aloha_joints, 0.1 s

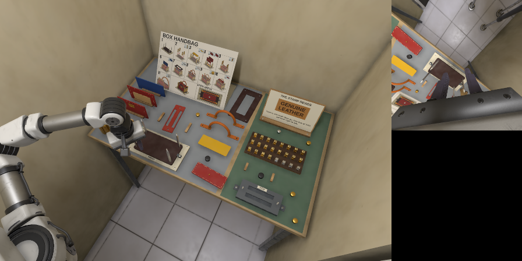R joints -80 104 74 121 70 96 71, 613 109 256, 0 0 -100, -91 42 -1, 38. Torso joints 673. Base. Camera 451 -348 1007, 40 37 -84, 63 -78 -4
[-1.393, 1.806, 1.289, 2.115, 1.222, 1.676, 1.234, 0.34, 0.673, 0.000, 0.000, 0.000]

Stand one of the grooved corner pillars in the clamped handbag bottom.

[-1.446, 1.774, 1.368, 2.016, 1.300, 1.655, 1.227, 0.34, 0.673, 0.000, 0.000, 0.000]
